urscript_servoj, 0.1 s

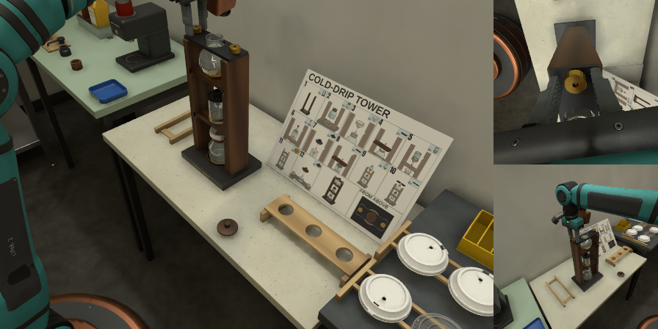R joints 1 7 77 -1 96 99, 725 -14 397, 0 -1 -100, 99 -17 0, 37. Base. Camera -48 -600 804, 65 37 -67, 50 -87 0
servoj([0.0172, 0.1265, 1.3430, -0.0102, 1.6678, 1.7255])
rq_move(169)
set_base([0.000, 0.000, 0.0000])

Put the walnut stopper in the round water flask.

servoj([0.0190, 0.1256, 1.3203, -0.0104, 1.6911, 1.7234])
set_base([0.000, 0.000, 0.0001])
